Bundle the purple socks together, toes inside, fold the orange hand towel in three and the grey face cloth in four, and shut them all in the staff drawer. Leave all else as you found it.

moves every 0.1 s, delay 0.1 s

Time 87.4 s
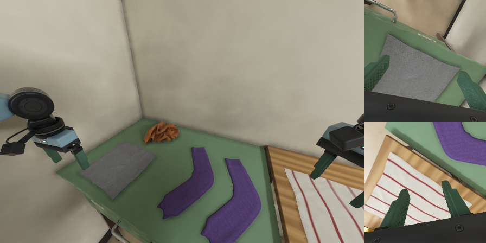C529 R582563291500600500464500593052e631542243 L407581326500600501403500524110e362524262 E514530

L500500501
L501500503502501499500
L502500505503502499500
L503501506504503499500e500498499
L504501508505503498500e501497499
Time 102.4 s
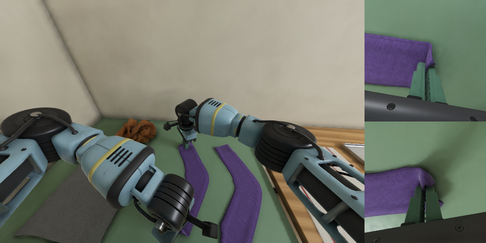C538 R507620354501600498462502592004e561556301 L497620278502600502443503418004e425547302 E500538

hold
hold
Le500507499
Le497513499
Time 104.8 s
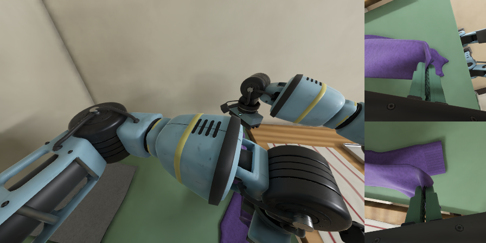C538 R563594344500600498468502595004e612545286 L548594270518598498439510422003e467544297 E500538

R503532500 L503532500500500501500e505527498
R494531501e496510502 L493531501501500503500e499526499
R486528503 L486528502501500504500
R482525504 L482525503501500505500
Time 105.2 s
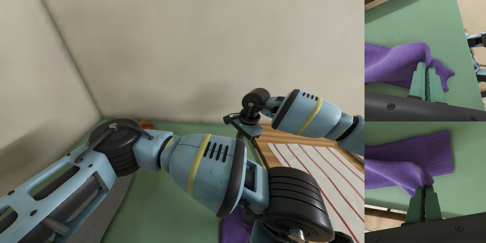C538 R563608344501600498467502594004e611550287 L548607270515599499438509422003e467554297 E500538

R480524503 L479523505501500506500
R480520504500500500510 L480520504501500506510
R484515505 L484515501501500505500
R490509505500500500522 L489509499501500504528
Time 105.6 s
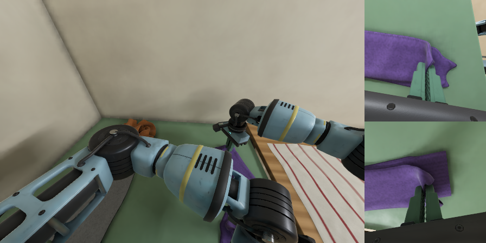C538 R555617346501600497467503594014e605555291 L540617272507600501438505422012e464557298 E500538

R495505505499501500500 L493504497501500502500
R498502505499500500524 L496502495501500502524
R499500506499500500500 L497501495
R499500506499500499513 L497500495501499501513
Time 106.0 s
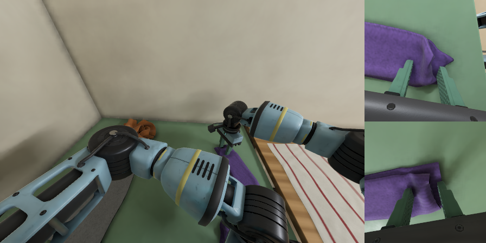C538 R553619348501600496468504595052e601556292 L537619270503600502437504422052e464557298 E500538

R499500504499500499500 L497500497
R500500503 L499500498501500501500
R500500502
L500500499
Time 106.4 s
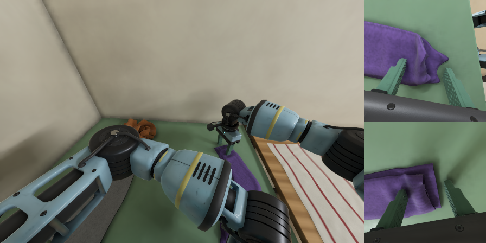C538 R553619350502600495468506595060e599556293 L537619269502600504438504422060e465556297 E500538

hold
hold
hold
R501502499 L501502499
R502504498 L501504497
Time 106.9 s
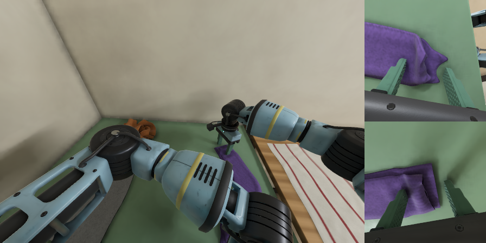C538 R553619350502600495468505595060e599556293 L536619269502600504438504422060e465556297 E500538

R501505498 L501505497
R501504499500500500488 L500504499500500500488
R501504498 L501503502
R502504495499500500476 L503503504500500500480
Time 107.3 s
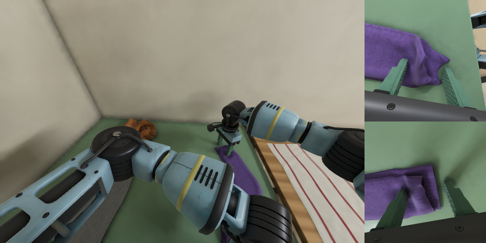C538 R554620350502600495468506595048e600556293 L537620269503600504438505422048e465557297 E500538

R502504494 L504503505
R502504495500500500488 L503503504499501501490
R503504494 L504503505499500501490
R503504495501500500490 L504503505499500501490
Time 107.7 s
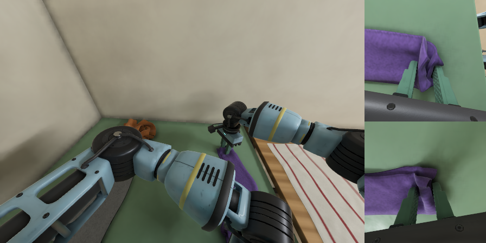C538 R554620347502600494468506594024e602556292 L539620271503600504438505422026e466557297 E500538

R503504494500500500490 L504503506499500500490
R503504494500500500493 L504503505499500500492
R503504493500500500493 L504503506500500500492
R503504494 L504503505
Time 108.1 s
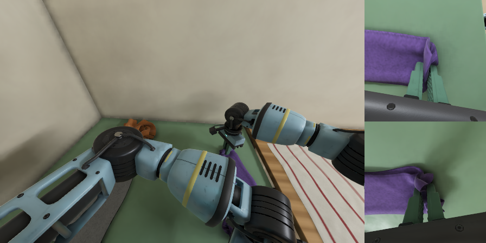C538 R555620345502600495468505595007e605556290 L540620272503600504438505422007e467557297 E500538

R502504496 L503503504
R501504498
L500503502
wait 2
L500500500
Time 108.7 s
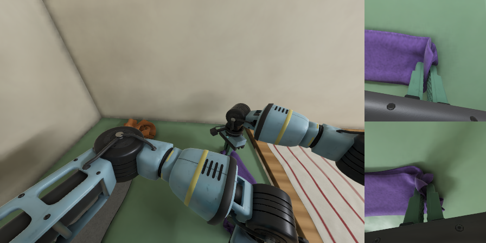C538 R555620344502600495468505595007e606556290 L541620273503600504438505422007e467557297 E500538

Le499511499
L501501501e498520497
Le498520497
L502495504501498499500
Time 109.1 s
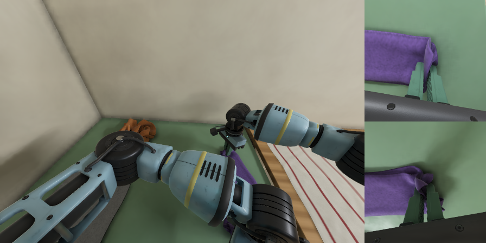C538 R555620344502600495468505595006e606556290 L541619273503600504438505422007e467563296 E500538

L504488509503496497500
L510478515506493495500
L514472520508491493500
L519471524509489491500
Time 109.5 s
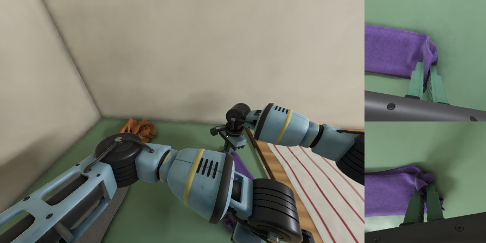C538 R555620344502600495468505595006e606556290 L544612278508599510445513418007e467558296 E500538

L522475527509488491500
L524486529509488491500
L522498530510489490500e506506497
L519509531510489490500e504518496
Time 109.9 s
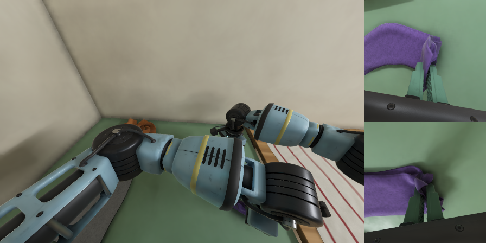C538 R555620344502600495468505595006e606556290 L553604289518595526462531413007e469556296 E500538

L516518532509489491500e503523495
L512522530508491492500
L508522526506493494523
L504517519504495496500
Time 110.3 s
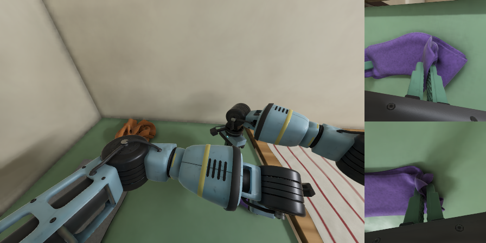C538 R555620344502600495468505595006e606556290 L559611302524588540480545413007e470563294 E500538

L501512512502497498500
L500506506501499499500
hold
hold
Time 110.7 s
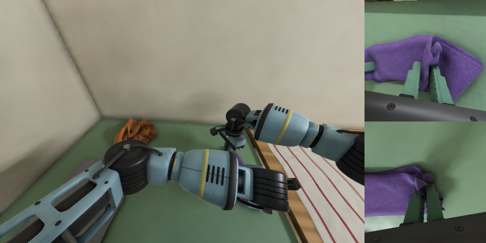C538 R555620344502600495468505595006e606556290 L560615307525586544485548414029e470565294 E500538

L499503500500500500500
hold
hold
hold
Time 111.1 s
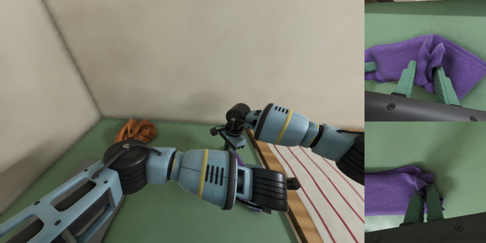C538 R555620344502600495468505595006e606556290 L560615307525586544485549414030e470565294 E500538

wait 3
L499493503
L498482505499499500500
L493470501498493499500
L488463494496486498500
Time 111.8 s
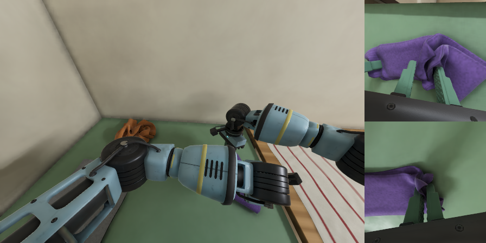C538 R555620344502600495468505595006e606556290 L558607308524587544489547413030e469561295 E500538

L483463492494483498500
L478468494494482498500
L469477499495482498500
R501501498 L460488505495482498503e472490510
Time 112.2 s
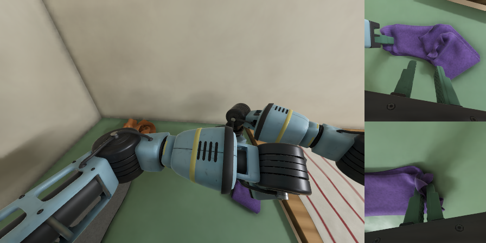C538 R555620344502600495468505595006e605556290 L548594305516589542514540410030e465557297 E500538

R502488492 L452496510494483498500e463492511
R502473485 L448500513494483499505e457498510
R502465479500502500500 L447503513494483498500e454494508
R504466474500505500500 L446502514494482498500e452494505
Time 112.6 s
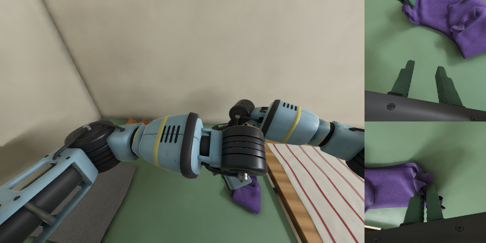C538 R556610338502600495469505595006e610552287 L527593310509592538538532413035e447554302 E500538

R504469471499508500500 L446502514494482498500
R504473468499510500500 L447503513494483498503e453500499
R504480467499510500500 L447503513495483499500e453498496
R504487466499511500500 L447502514495482499500e454501493
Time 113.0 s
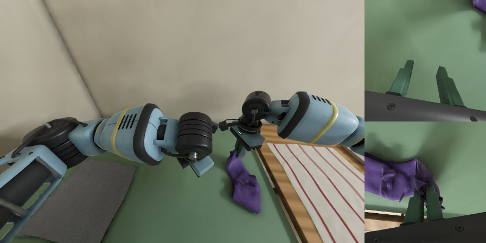C538 R558599324501600495482505598006e619547281 L503594316503595532561524424038e426554301 E500538

R504498466499511500500 L448501513494483498500
R504509465499511500500 L448502513494483498504
R504517466500511500500 L448502513495483498500
R504523467500511500500 L448502513495483498500
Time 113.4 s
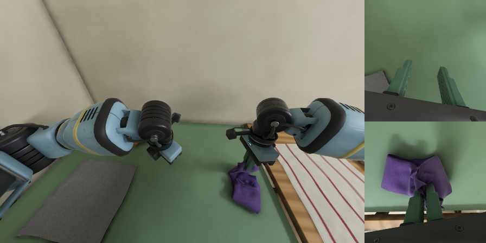C538 R559601309500600495498505600006e626548274 L481594322499597525579516441042e407555296 E500538

R503525471499508500500 L448502513495483498500
R502524477499504500497 L448501514495483498503
R502524482 L447502514494482498500
R502521486500500500518 L449502513494483498500
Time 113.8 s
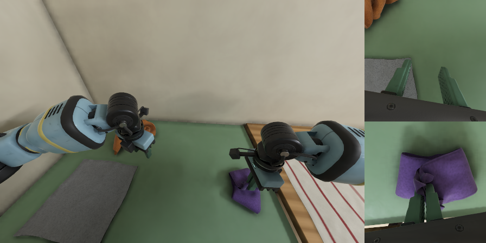C538 R560612299500600495506505600005e630553269 L458595328498599516592508463045e391556287 E500538

R501513492 L448502513495483498500
R500504496500500500526 L448501514495483498504e475494480
R500499495e501496499 L448502514495483498500e479495482
R499497490 L451503514495483498500
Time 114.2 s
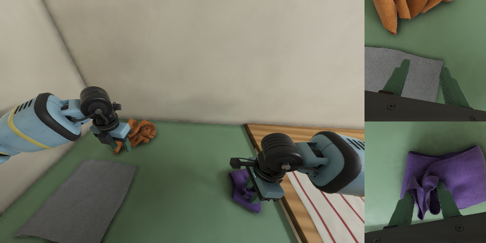C538 R561615296500600495506505600036e631554268 L435595334498600508599503487049e380555279 E500538

R498492481 L459508513495484498500
R497485474 L468514514496487499500
R498471477 L481523515497490499500
R499459485 L491529514498493499500
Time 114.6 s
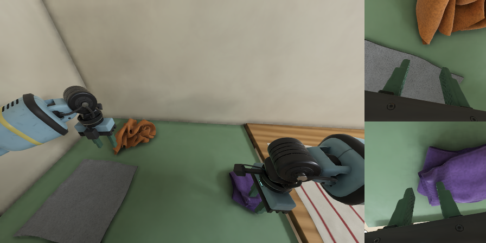C538 R559607287500600495506505600036e632551265 L421601340500600501600500507049e378557276 E500538

R500451495e500475500 L497525512499496500500
R501447504 L499517508500497500500
R501445510 L500508504
R501449512
